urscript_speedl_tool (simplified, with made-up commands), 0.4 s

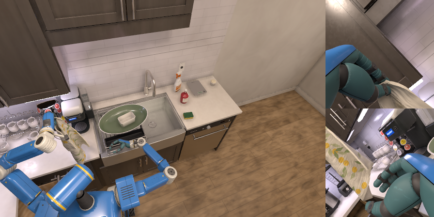R -289 1345 702, -71 9 -70, -70 0 71, 30, tips 15 24 124, 21 69 125, 4 69 125. L -555 914 666, -23 71 66, 24 70 -67, 0, tips 16 -38 124, 22 -53 126, 6 -52 126. Base. Camera 2475, 5 77 64, 100 -7 0

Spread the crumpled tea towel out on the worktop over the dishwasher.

right: speedl(in_tool([0.002, -0.001, 0.001, 0.00, 0.00, 0.00]), a=5)
right: rq_move(174)
right: set_thumb([0.000, 0.000, 0.000])
right: set_index([0.000, 0.000, 0.000])
right: set_middle([0.000, 0.000, 0.000])
left: speedl(in_tool([-0.003, 0.001, 0.000, 0.00, 0.00, 0.00]), a=5)
left: rq_move(255)
left: set_thumb([0.000, 0.000, 0.000])
left: set_index([0.000, 0.000, 0.000])
left: set_middle([0.000, 0.000, 0.000])
set_base([0.000, 0.000, 0.000])
